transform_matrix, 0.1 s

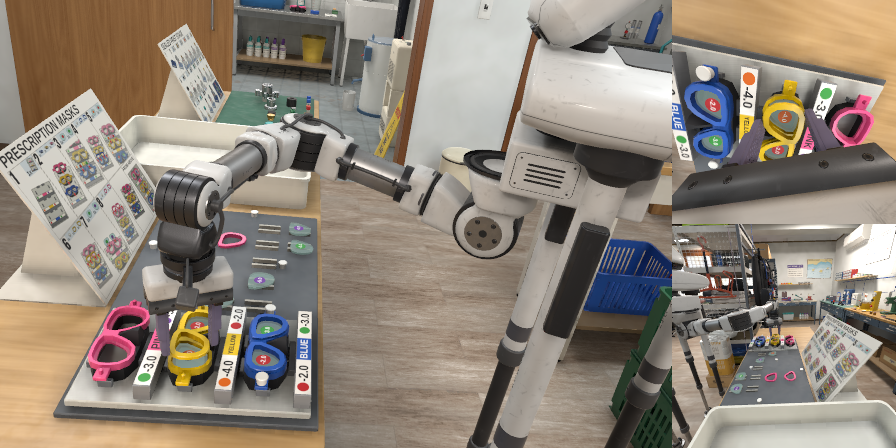R 601 364 86, 0 0 -100, 71 71 0, 57. Base. Camera 252 901 619, 25 -85 -46, -94 -33 11
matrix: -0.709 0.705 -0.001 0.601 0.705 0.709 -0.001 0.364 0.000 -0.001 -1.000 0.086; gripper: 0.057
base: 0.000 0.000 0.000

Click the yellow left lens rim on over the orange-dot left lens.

matrix: -0.709 0.705 -0.001 0.600 0.705 0.709 -0.002 0.364 -0.001 -0.001 -1.000 0.081; gripper: 0.049
